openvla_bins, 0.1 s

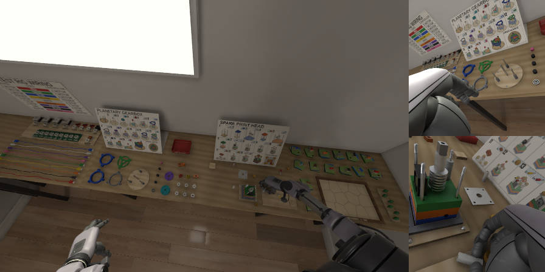R 374 334 917, -15 66 73, -58 -66 48, 0, tips 16 34 108, 21 54 110, 5 44 69, -11 40 60, -27 38 55. L -380 394 567, 0 53 85, 47 75 -47, 96, tips 15 12 123, 26 -105 124, 5 -106 125, -16 -106 122, -40 -102 103. Base. Head -28 58. Camera 961, 0 -53 -85

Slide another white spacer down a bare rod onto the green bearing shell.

130 126 117 131 137 122 0 128 128 128 128 128 128 128 128 127 128 128 128 128 128 127 128 128 128 128 128 128 255 128 128 128 128 128 128 128 128 128 128 128 128 128 128 128 128 128 128 128 128
